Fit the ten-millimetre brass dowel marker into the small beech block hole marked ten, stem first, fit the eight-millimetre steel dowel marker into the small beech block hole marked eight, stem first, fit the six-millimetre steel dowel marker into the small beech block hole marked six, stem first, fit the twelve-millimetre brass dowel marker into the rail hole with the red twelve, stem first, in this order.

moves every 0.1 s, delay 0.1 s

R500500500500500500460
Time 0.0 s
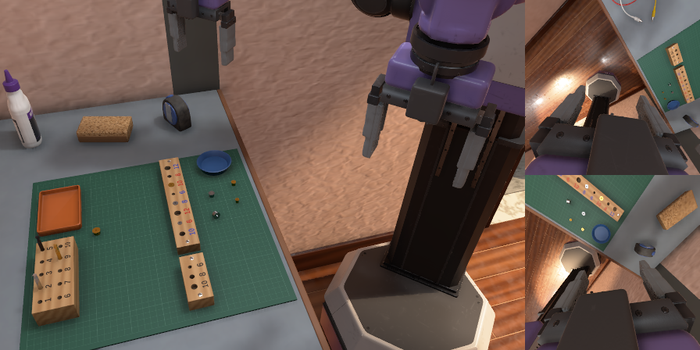C543 R468613458500600500412500548094e543522463 L539594359500600500412500548094e615544394

R497506495499501501460
R493515486498503501460
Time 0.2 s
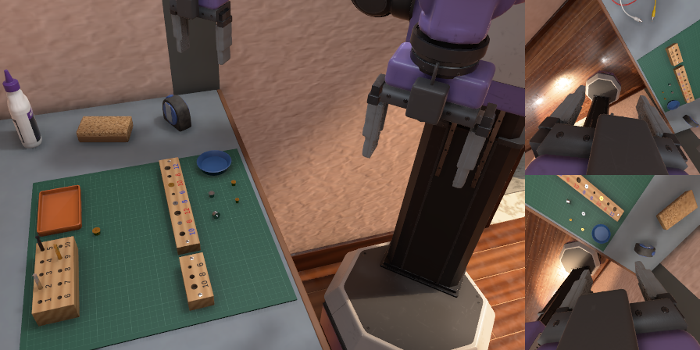C543 R468613458500600500412500548064e543522463 L539594359500600500412500548094e615544394

R488526476497505502463
R484535467497506502500
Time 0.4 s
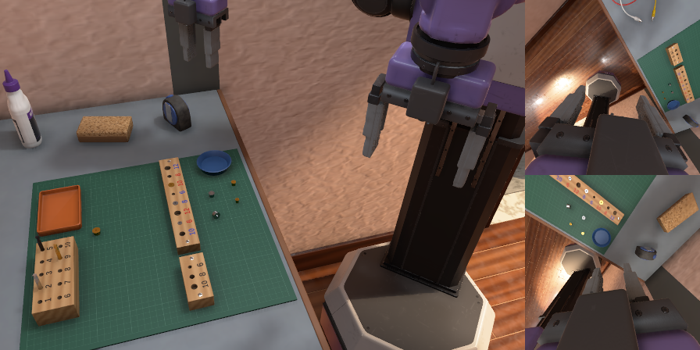C543 R466617455499600498413500550024e542522462 L539594359500600500412500548094e615544394

R481541462496507503500
R480543461496506503500
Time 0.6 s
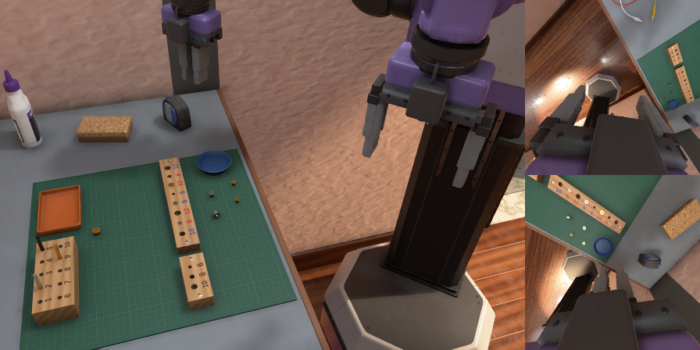C543 R463624449498600497415500553017e537524459 L539594359500600500412500548094e615544394

R480544461496506503500e470523476
R481544462496506503500e472526475
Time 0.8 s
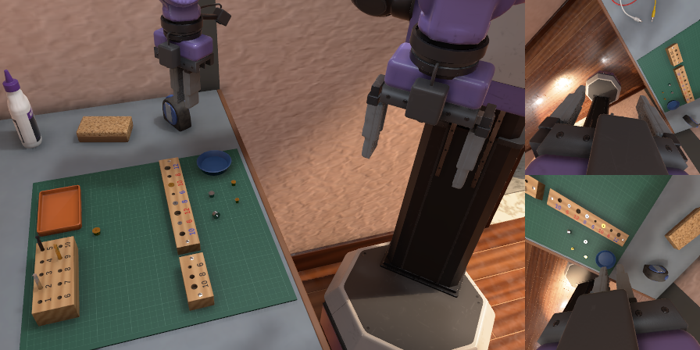C543 R459632442496600495418500557017e531528456 L539594359500600500412500548094e615544394

R482546463496506503500
R483547465496506503500
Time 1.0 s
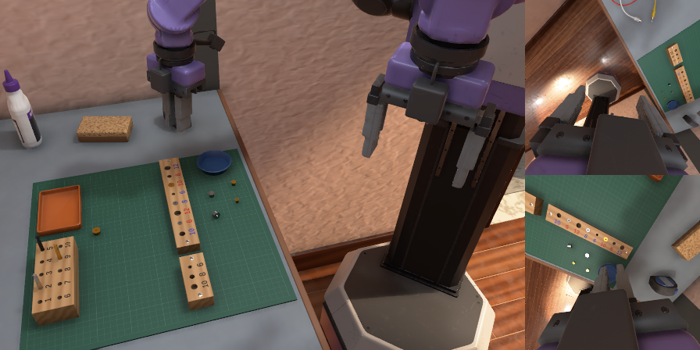C543 R456640435494600493420500560017e525532451 L539594359500600500412500548094e615544394

R485545471496506503500
R489541478496506503500
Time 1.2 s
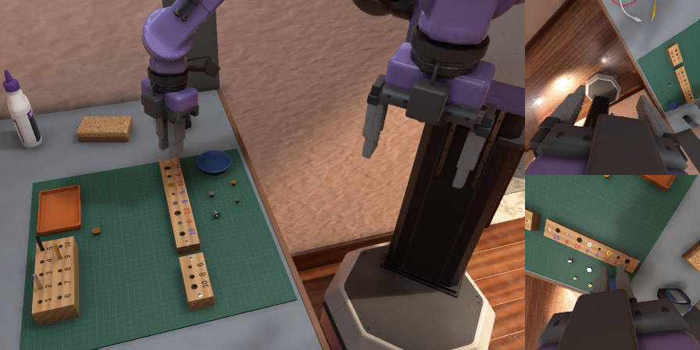C543 R452649428493599491422500563017e520538447 L539594359500600500412500548094e615544394

R493532486496506503500
R496523493497504503500
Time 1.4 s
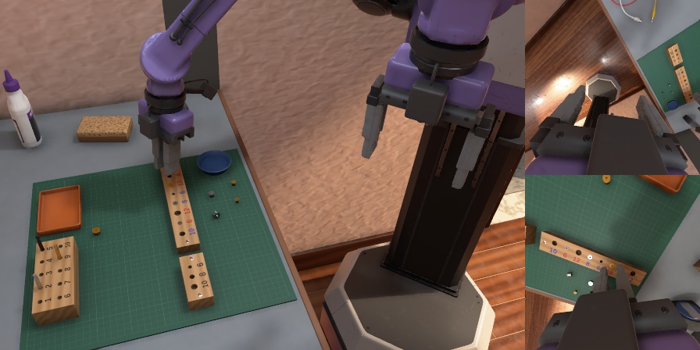C543 R450657425491599489425500566017e516543444 L539594359500600500412500548094e615544394

R499513497498502502500
R500506500499501501500
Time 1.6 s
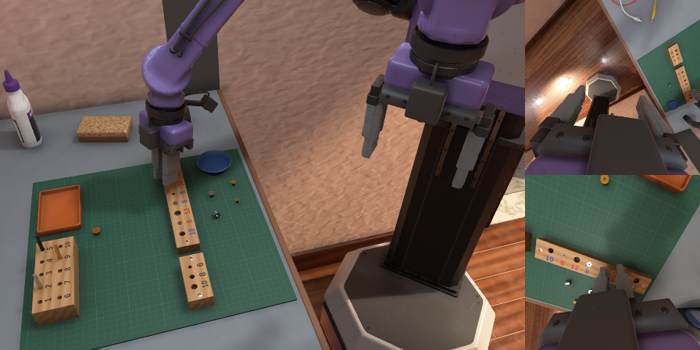C543 R450661424489599488426500568017e513546444 L539594359500600500412500548094e615544394

hold
R500500500
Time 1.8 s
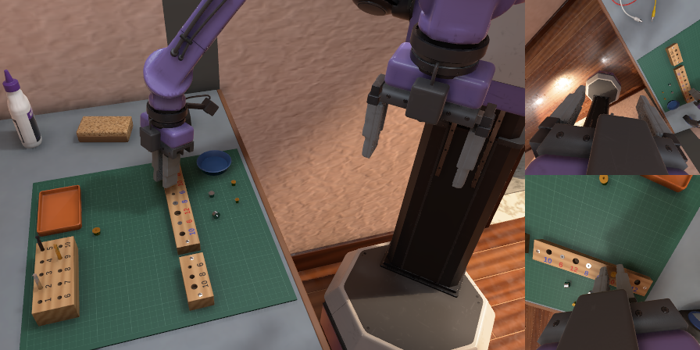C543 R450662424488599487427500568017e513547444 L539594359500600500412500548094e615544394

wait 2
R501501500
R501504499
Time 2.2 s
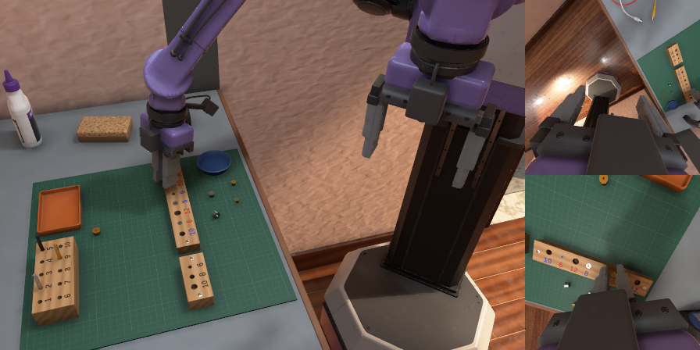C543 R450662423488598487427500568017e513547444 L539594359500600500412500548094e615544394

R500507499
R500507499
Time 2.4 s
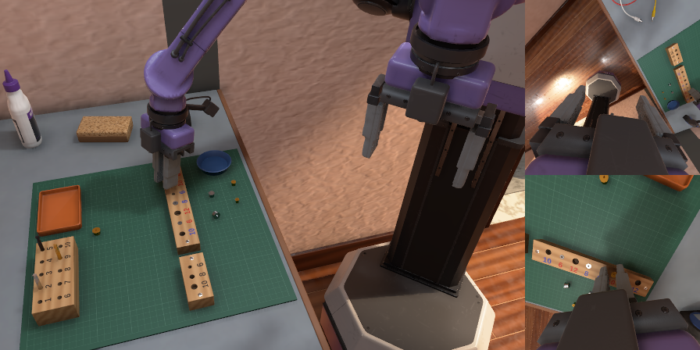C543 R450662423488598487427500568017e512547444 L539594359500600500412500548094e615544394

R500506500
R500505500
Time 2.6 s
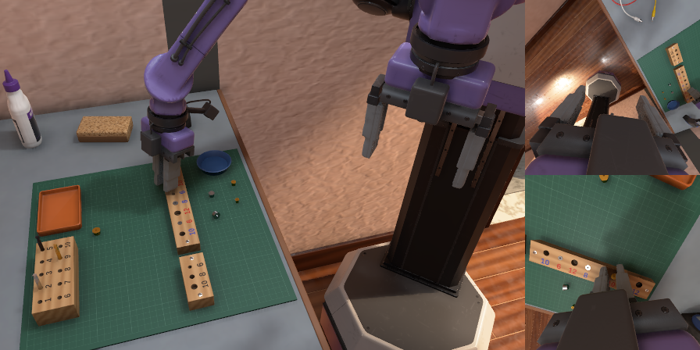C543 R450664423488599487427500568017e512548443 L539594359500600500412500548094e615544394

hold
hold
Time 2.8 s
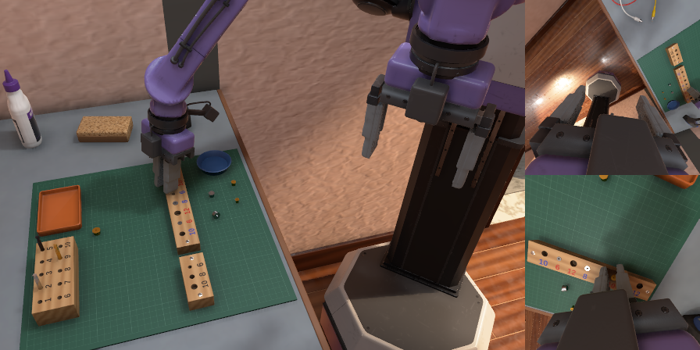C543 R450665423488599487427500568017e511548443 L539594359500600500412500548094e615544394

R500501500
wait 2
R500501500500500500496
hold
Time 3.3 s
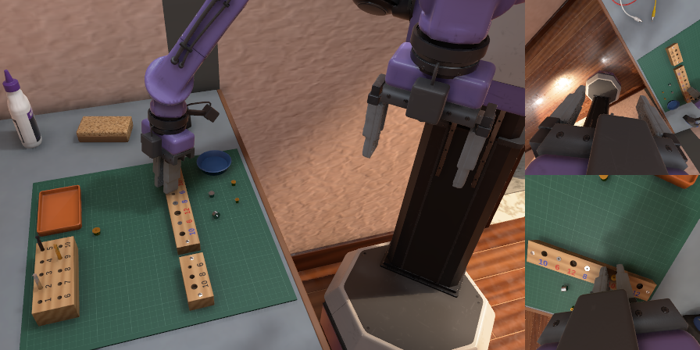C543 R450665423488598487427500568017e511548443 L539594359500600500412500548094e615544394

R500501500500500500496
hold
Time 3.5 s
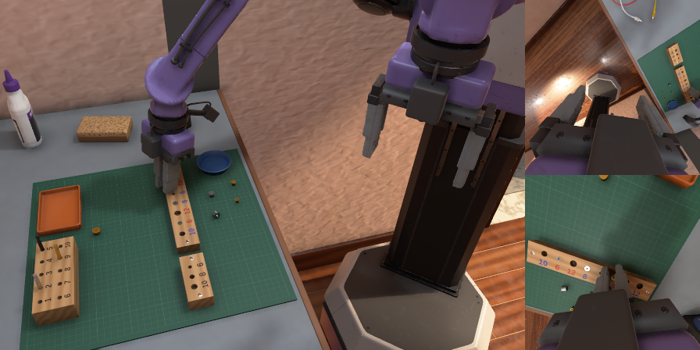C543 R450665423488598487427500568013e511548443 L539594359500600500412500548094e615544394

R500501500500500500497
R500500500
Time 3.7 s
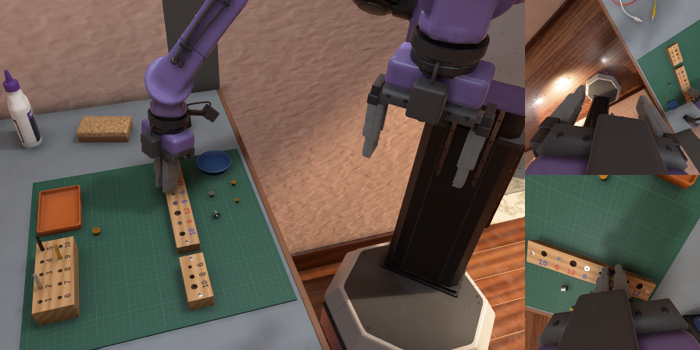C543 R450665423488598487427500568011e511548443 L539594359500600500412500548094e615544394

R500499500
R500498500
R500497500
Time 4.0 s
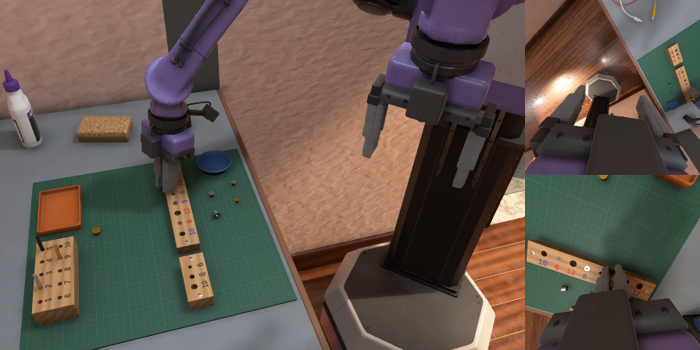C543 R450665423488598487427500568011e511548443 L539594359500600500412500548094e615544394

R500497500
R500497500
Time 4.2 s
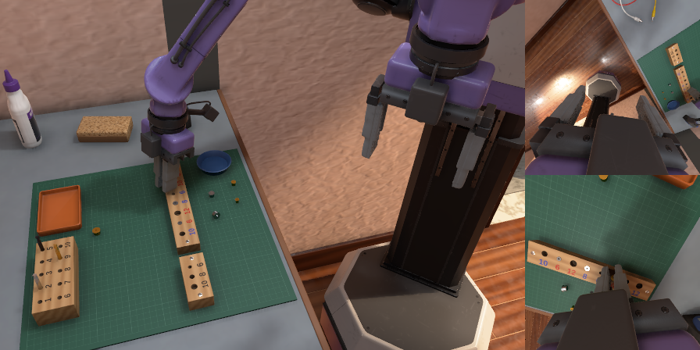C543 R450664423488598487427500568011e511548443 L539594359500600500412500548094e615544394

hold
R500498500
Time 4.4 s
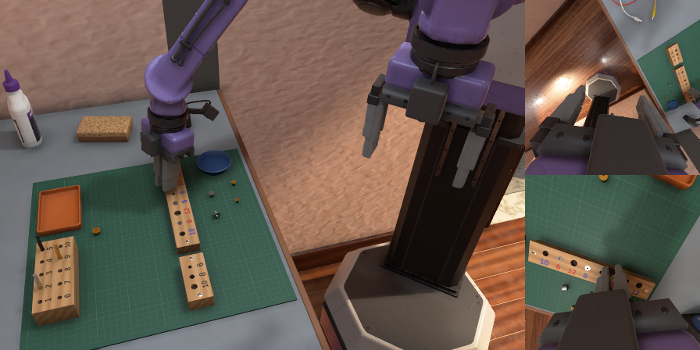C543 R450664423488598487427500568011e511548443 L539594359500600500412500548094e615544394

R500497500
R500496500
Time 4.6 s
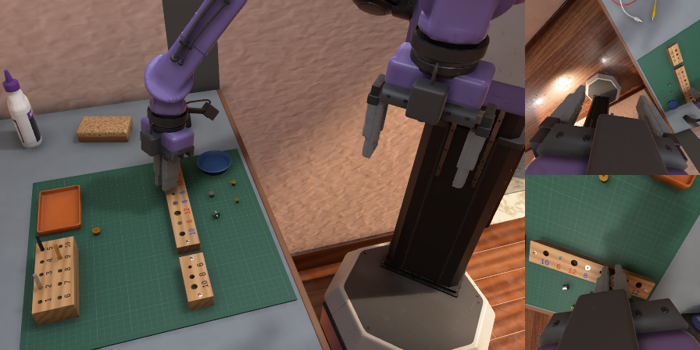C543 R450664423488598487427500568011e512548443 L539594359500600500412500548094e615544394

R500496500e504499498
R501496500
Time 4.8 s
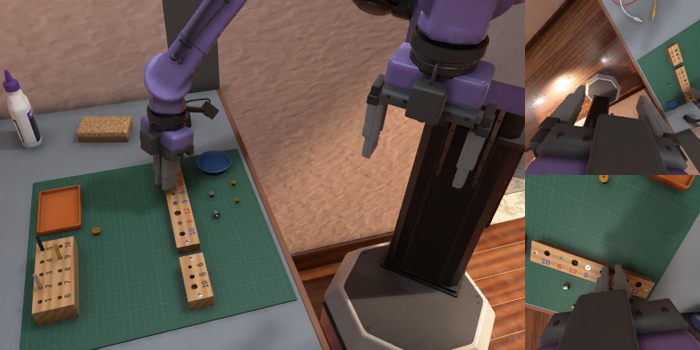C543 R449663423488598487427500568011e512547444 L539594359500600500412500548094e615544394

R501497500
hold
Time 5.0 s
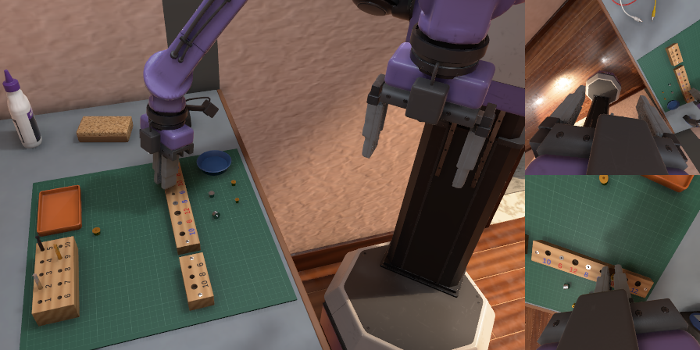C543 R450662423488598487427500568011e513547443 L539594359500600500412500548094e615544394

R500499500
hold
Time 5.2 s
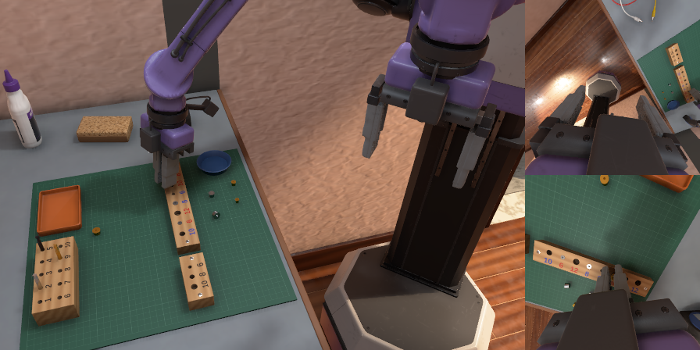C543 R450662423488598487427500568011e513547443 L539594359500600500412500548094e615544394

hold
R505500501498500502500
R509501503497500503500
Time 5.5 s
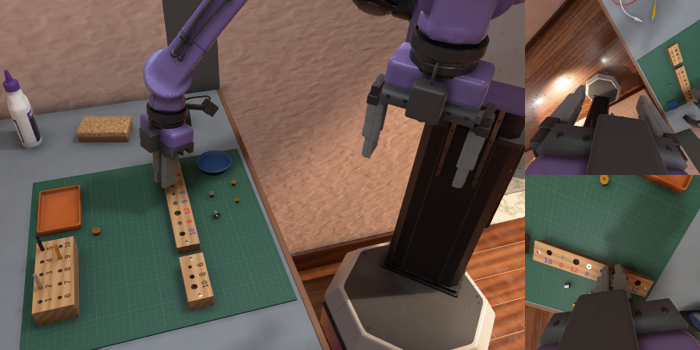C543 R450662423488598487427500568011e513547443 L539594359500600500412500548094e615544394

R509501503498500503500
R505501502
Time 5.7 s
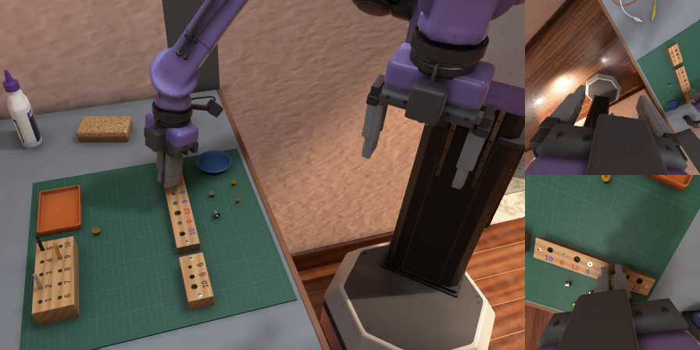C543 R452662424486598485427500568011e513545444 L539594359500600500412500548094e615544394

R501502500
R499503499
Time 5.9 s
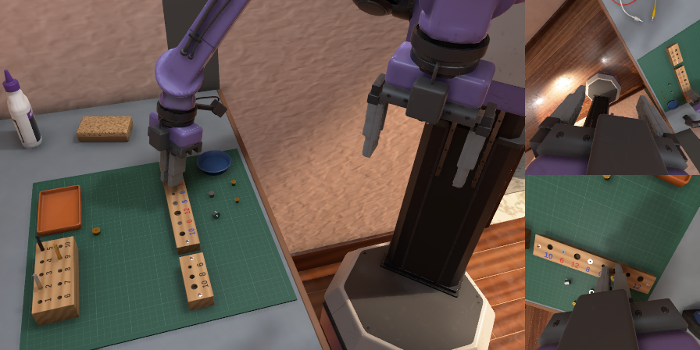C543 R452662424485598485427499568011e514544445 L539594359500600500412500548094e615544394

R499504500
R500502500
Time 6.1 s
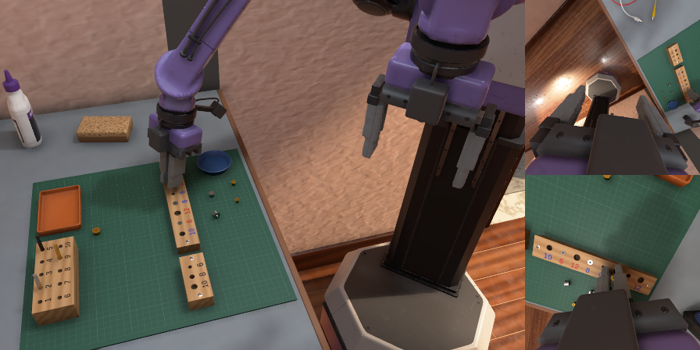C543 R452663424485598485427499568011e513545445 L539594359500600500412500548094e615544394

R501496501
R501491498
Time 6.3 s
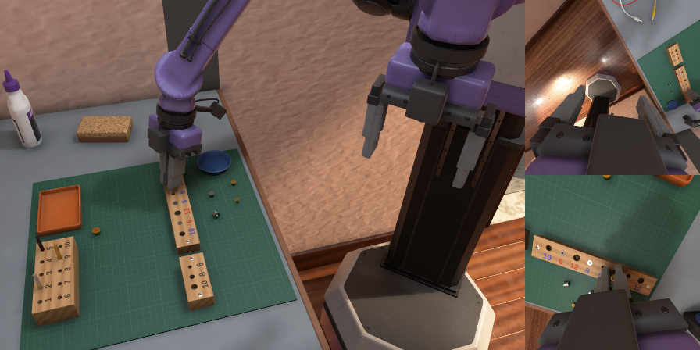C543 R452663424485598485427499568011e513545445 L539594359500600500412500548094e615544394

R503487487
R507486472500499500500
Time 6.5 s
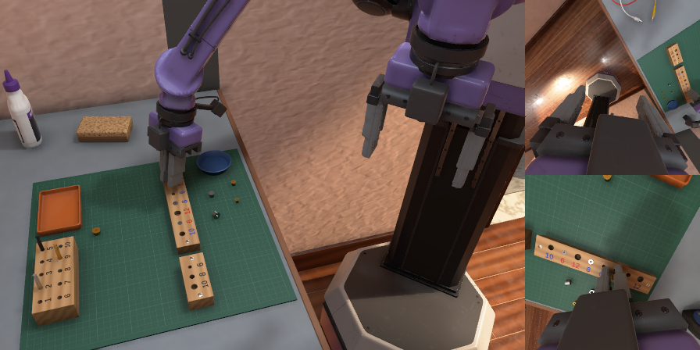C543 R452661423485598485427499568011e514544445 L539594359500600500412500548094e615544394

R512488456500498500500
R515490445
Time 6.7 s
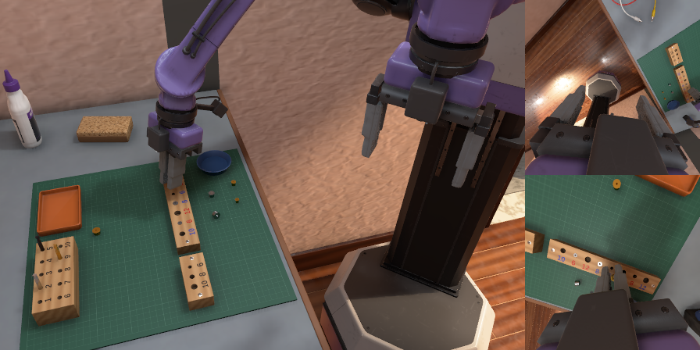C543 R454658418485598485426499568011e517544443 L539594359500600500412500548094e615544394

R516493439500498499500e524516472
R516495437500498499500
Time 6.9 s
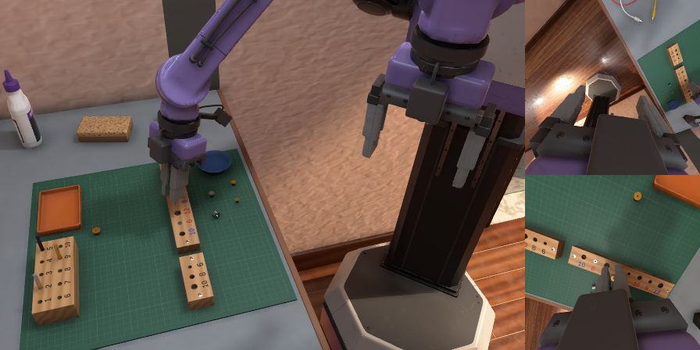C543 R456657407485598485426499567011e521545439 L539594359500600500412500548094e615544394

R517498437500498499500
R517500437500498500500
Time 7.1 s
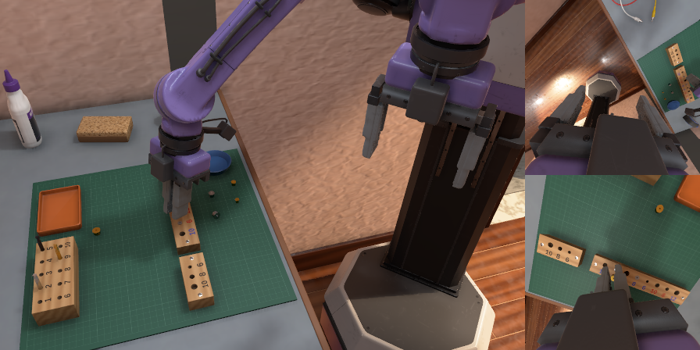C543 R459656395486598485425499566011e525549433 L539594359500600500412500548094e615544394

R516503439500498500500
R515505442500498500500
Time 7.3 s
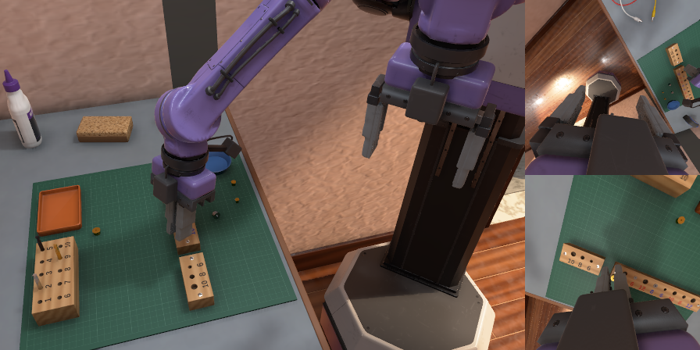C543 R462656383487598485424499565011e528553429 L539594359500600500412500548094e615544394

R513508451
R510509461500498500500
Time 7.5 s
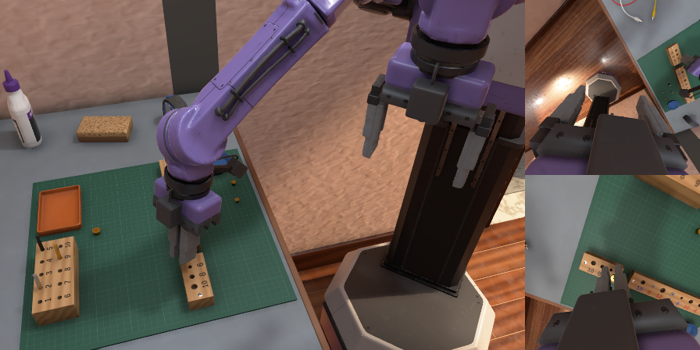C543 R465657372487598486423499564011e529559426 L539594359500600500412500548094e615544394

R506509475
R503507486
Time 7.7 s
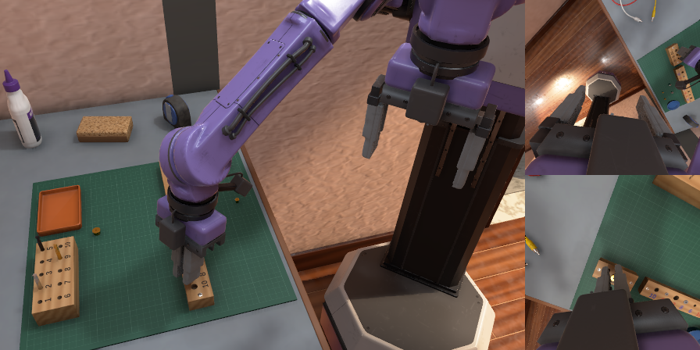C543 R467659366487598486423499563011e529564423 L539594359500600500412500548094e615544394

R501504495
hold
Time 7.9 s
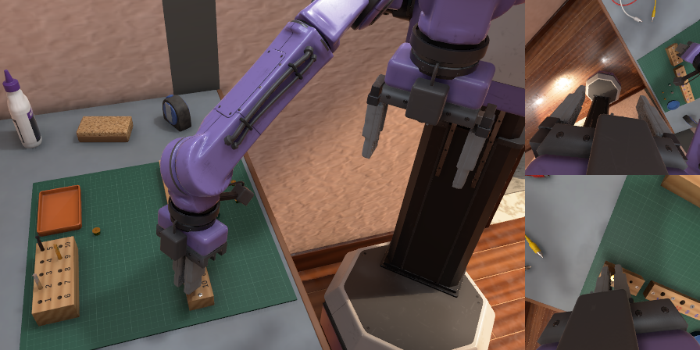C543 R467660363487598486422499563011e529567422 L539594359500600500412500548094e615544394

R500500500499500500500
hold
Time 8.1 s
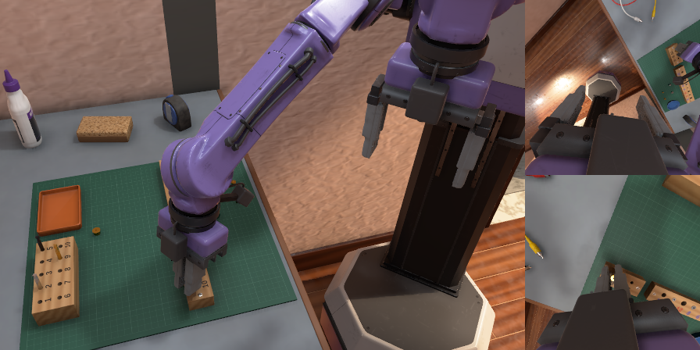C543 R467661363487598485422499563011e529567422 L539594359500600500412500548094e615544394

hold
R500501500499500500496
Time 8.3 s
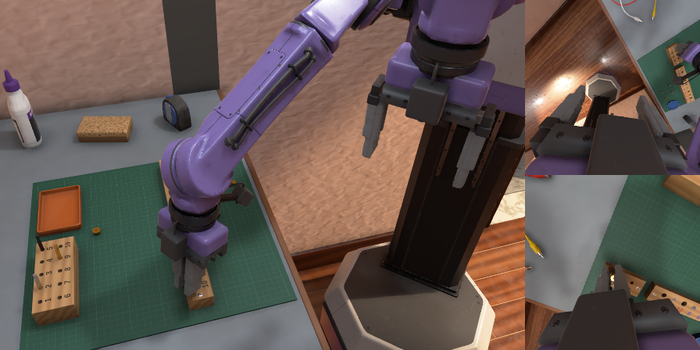C543 R467661363487598485422500563011e528567422 L539594359500600500412500548094e615544394

R500502500499500501504
R500504500
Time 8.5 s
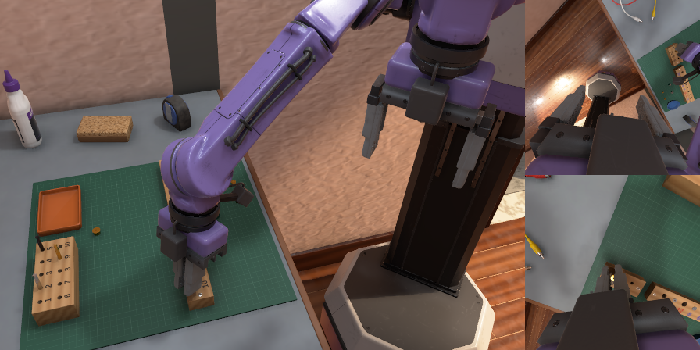C543 R467661363487598484422500563011e528567422 L539594359500600500412500548094e615544394

R500504500
R500504500
